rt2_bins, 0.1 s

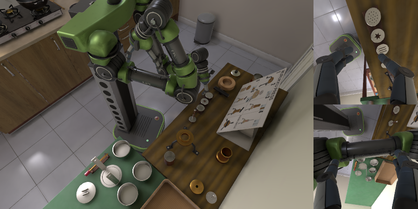R 262 -217 1386, 0 0 -100, 100 0 0, 126, tips 0 -75 146, 12 74 147, -12 74 147. L 506 46 1007, 0 0 -100, 73 -68 0, 59, tips 0 39 146, 12 -37 147, -12 -37 147. Base. Camera 523 -711 1901, -22 51 -83, 94 35 -3

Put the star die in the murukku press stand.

0 128 128 128 128 128 128 0 128 128 128 128 128 128 128 128 128 128 128 128 128 128 128 136 128 128 128 128 128 128 128 128 128 138 133 125
